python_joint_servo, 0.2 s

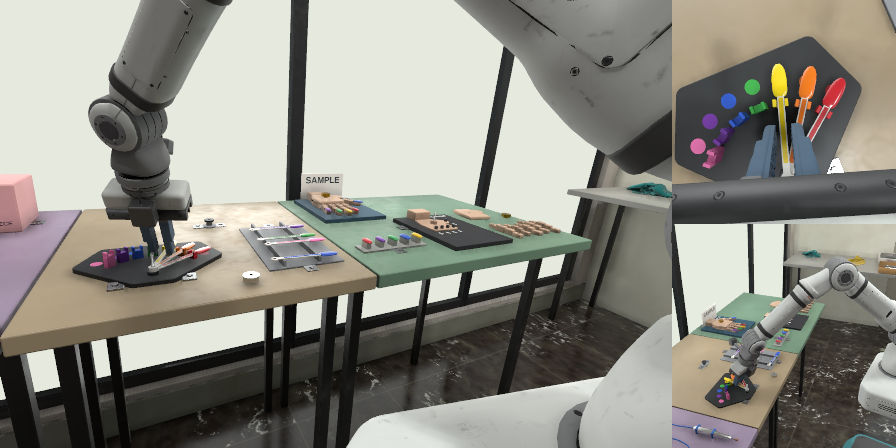R joints -42 45 89 -30 34 70, 594 394 839, 37 -4 -93, -9 -100 0, 15. Torso joints 452. Camera -17 266 1060, 92 -27 -28, -26 -96 7
arm.servo_j([-0.729, 0.791, 1.550, -0.518, 0.595, 1.226])
arm.gripper.move(0.015)
torso.move(0.452)

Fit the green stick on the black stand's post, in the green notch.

arm.servo_j([-0.711, 0.750, 1.535, -0.496, 0.675, 1.272])
